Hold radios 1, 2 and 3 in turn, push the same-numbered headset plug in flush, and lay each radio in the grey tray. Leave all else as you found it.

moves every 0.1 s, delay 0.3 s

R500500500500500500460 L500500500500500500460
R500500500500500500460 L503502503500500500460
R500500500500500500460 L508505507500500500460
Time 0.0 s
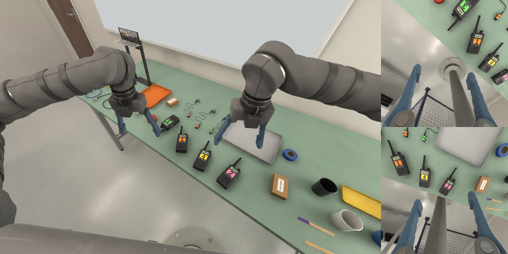C548 R540602319500600500600500490124e619551297 L453609337500600500600500490124e377559306

R499502502501501502500 L517510516501501499460
R498505505503502505460 L528516526502503499460
R495510510506504511460 L540520537504506498460
R493516515509507516460 L550523545506509497460
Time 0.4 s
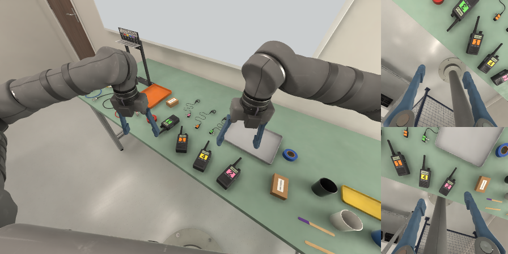C548 R540602319500600500600500490092e619551297 L455610338500600500600500490089e378559307

R490521520511509522460 L556523551508512495460e549534527
R487525523513511527500 L559523554510514494476e551539524
R486527526514512531460 L560522555512515494500e552540519
R485528528515513534474 L560522555513516494500e552539515
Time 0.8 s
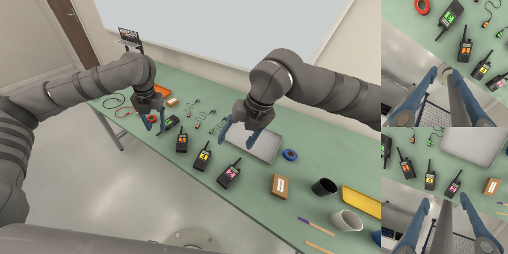C548 R539604322491599506599510487083e623557294 L465615348502600503599499485040e388565315

R485529529514512537500 L559523554514517495500e552538511
R485529530514512538500 L558525553515517495500
R486529530513511539500 L556528552515516496500
R486529530512511540500 L555533551515515496500
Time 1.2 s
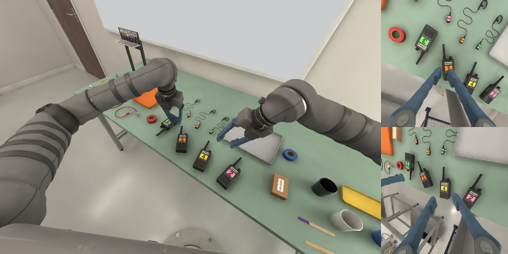C548 R533614331458587525585547478044e632576281 L487623368510599513594495467016e405576322

R488526527511509537500 L551540547513513497500
R491522524509508532500 L545548541511510498500
R495516518507506523500 L533548531508506499500
R498510511504504514500 L521544520
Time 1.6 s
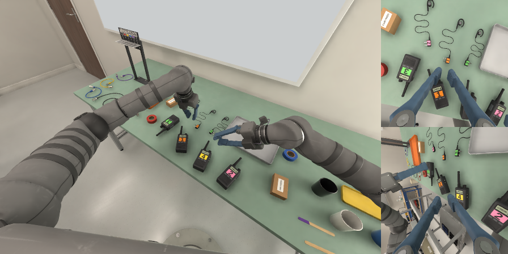C548 R528624341430559541555581478018e635596261 L505633385518595525586497450016e423587324

L511533511
L504522505
L502512502
hold
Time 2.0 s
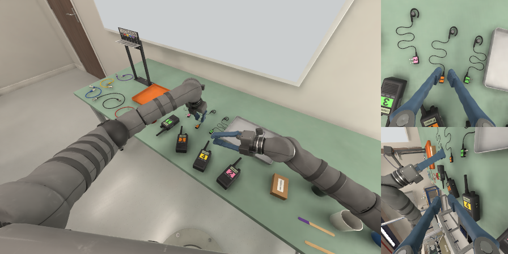C548 R526628346421537548532593481018e632607251 L516648394521593530583500444016e437594323

hold
hold
L499501500
L499504500
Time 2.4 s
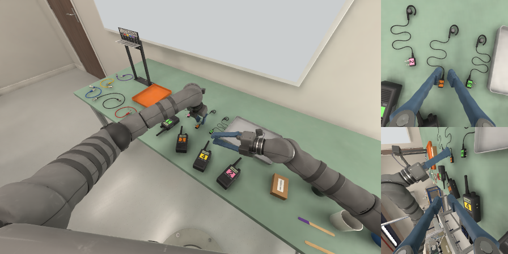C548 R526629346420536549531593482018e632608250 L517652395521593531583500444016e438596322

L499507501
L499511501
L500512500
L500511500
L500509500
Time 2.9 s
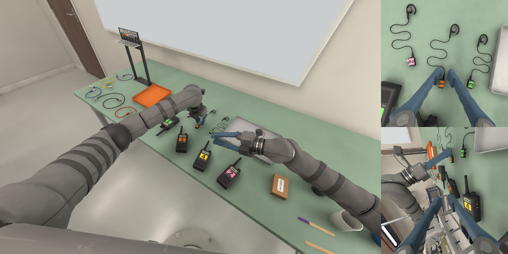C548 R526629346421536549531593482018e632608250 L516653395521593531583500444016e438597322

hold
hold
L500503500500500499492
L500503500500500499492
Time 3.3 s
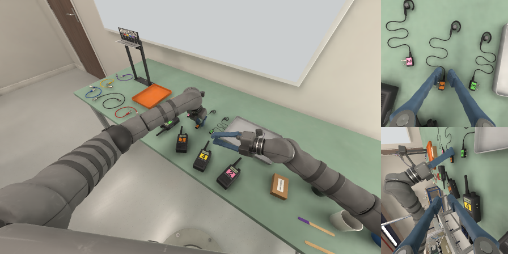C548 R526629346421536549531593482018e632608250 L516657395521593531583500444016e439598321

L500503500500500500492
hold
hold
L500502500500500500493
hold
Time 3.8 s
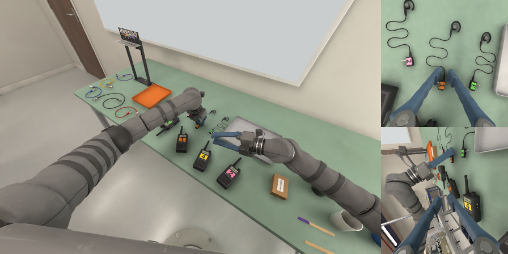C548 R526629346421536549531593482018e632608250 L516657395522593531583500444016e439599321

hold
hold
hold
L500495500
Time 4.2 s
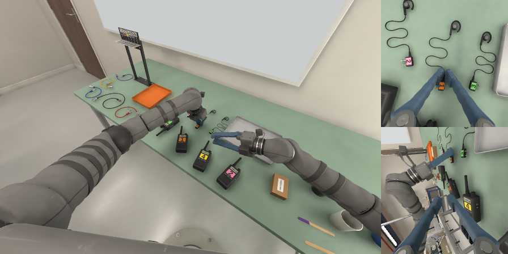C548 R526629346421536549531593482018e632608250 L516657395521593531583500443003e439599321

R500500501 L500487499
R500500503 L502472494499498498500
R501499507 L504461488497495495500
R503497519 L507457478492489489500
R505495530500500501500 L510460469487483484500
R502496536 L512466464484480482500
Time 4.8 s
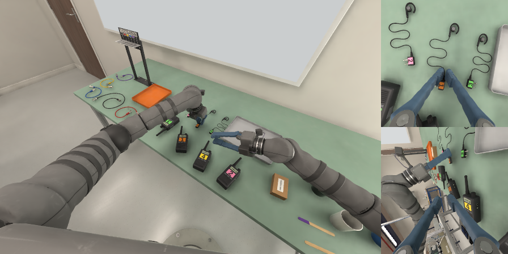C548 R527629347421536549531593482018e632608250 L517652394522592531583499444004e438598321

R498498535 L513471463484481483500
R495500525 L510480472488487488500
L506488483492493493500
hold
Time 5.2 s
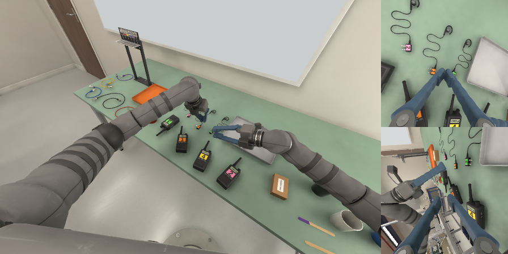C548 R528628354420536549530593482018e629608256 L519640386531592526589482459000e432596321

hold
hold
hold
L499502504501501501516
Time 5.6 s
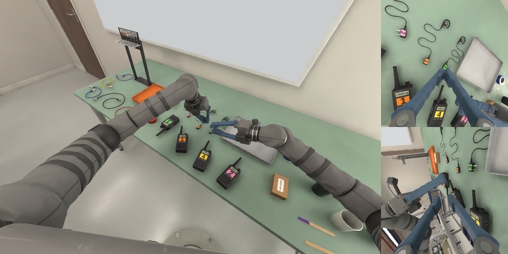C548 R526628361420535549530594482018e626609260 L522635379538590520591468472000e430597321

R501500500500499500500 L498504509502502502500
R503498501 L496503517506506506500
R504497502500498500500 L494501524510510511500
R506495503499497500500 L492503530514515516500
R507495503499496500500 L491509532515518519500
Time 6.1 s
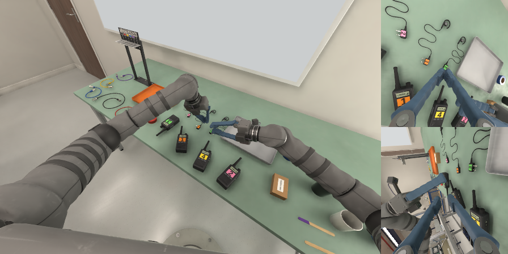C548 R526628361420535549530594482018e626609261 L521636380537591520591469471000e430597321

R507495502499496500500 L492524528513515517500
R505496501500497500500 L495538520508511512500
L497541512
L498535506
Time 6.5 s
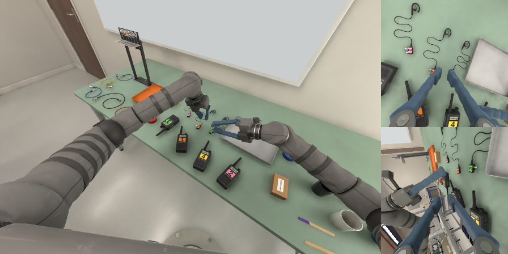C548 R528627361419536547531593482018e627608262 L520637387529592526589484458016e435593323

L499524502
R500500500 L500514500501500500500
hold
hold
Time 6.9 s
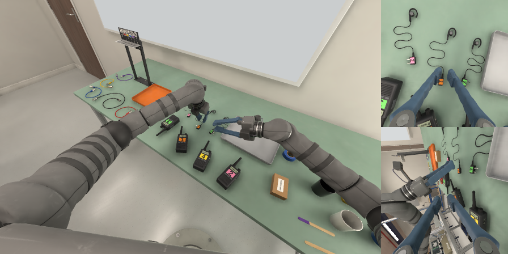C548 R529625362418536544531593483018e627607262 L518649394520593531584499446016e439595322

hold
hold
L500504500
L500508500501499500500
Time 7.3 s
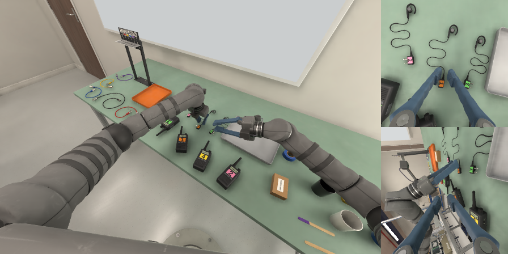C548 R529625362418536544531593483018e627607262 L518652394520593531584500446016e439597322

L500512500
L500513500
L500511501500500500500
L500509501
hold
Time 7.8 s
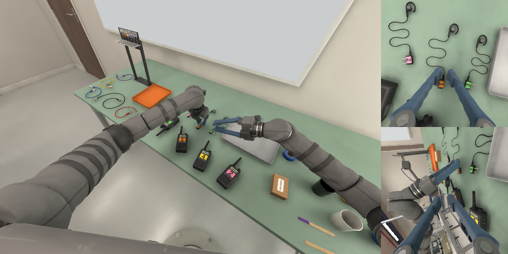C548 R529625362418536544531593483018e627607262 L518654394520593532585500447016e440598321

hold
hold
L500503500500500500492
L500504500500500500492
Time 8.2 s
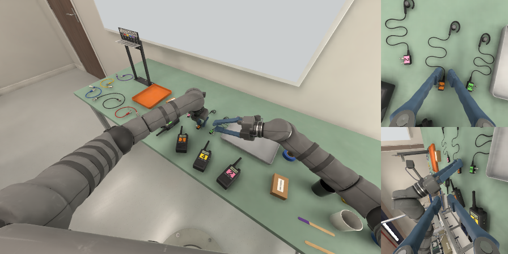C548 R529625362418536544531593483018e627607262 L518657394520593532585500447016e440599321

L500504500500500500492
L500504500500500500494
L500503500
hold
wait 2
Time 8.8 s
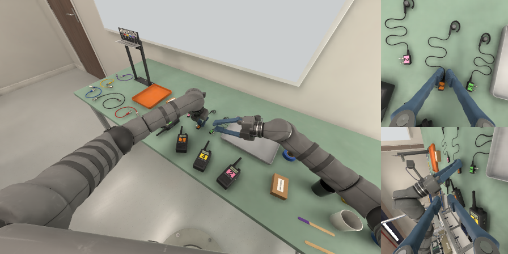C548 R529625362418536544531593483018e627607262 L518657394520593532585500447006e440599321

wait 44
L499496500
L499488499
R499501500 L500474495499498498500
R497502500 L501462489497495495500
R494504500 L501460481492488489500
R490507500 L500462474488482484500
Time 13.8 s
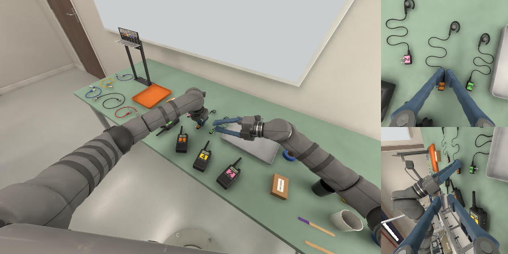C548 R529625362418536544531593483018e627607262 L518655394520593532585500447003e440599321

R486509502 L501469469485479482500
R483510504 L501474469484480482500
R484508505 L501479473487484486500
R487506505 L500483478490489490500
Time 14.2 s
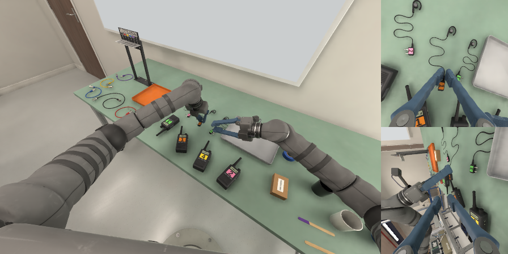C548 R527627362418536544531593483018e626608263 L518643388528592528590485460003e435597321

R492504504 L500487485
L501492491
R498501501 L500495495
L500498498499500500500
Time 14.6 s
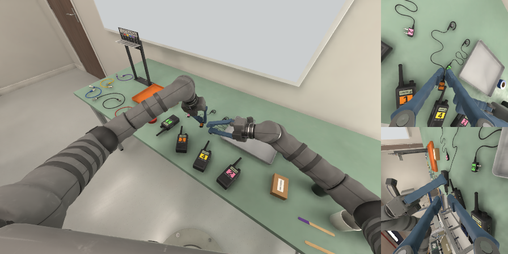C548 R522630363418536544531593483018e623610265 L518636379537590521592467479003e428598320

hold
hold
hold
hold
